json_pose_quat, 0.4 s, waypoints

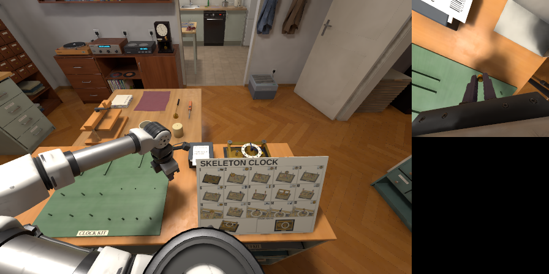R 583 132 113, -1 0 -100, -79 -61 1, 13. Base. Camera 251 -2 662, 70 -2 -71, -3 -100 0
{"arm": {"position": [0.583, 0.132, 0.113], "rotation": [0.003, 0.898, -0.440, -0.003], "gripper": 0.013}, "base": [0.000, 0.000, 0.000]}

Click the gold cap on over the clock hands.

{"arm": {"position": [0.693, 0.008, 0.127], "rotation": [0.004, 0.891, -0.454, 0.005], "gripper": 0.000}}
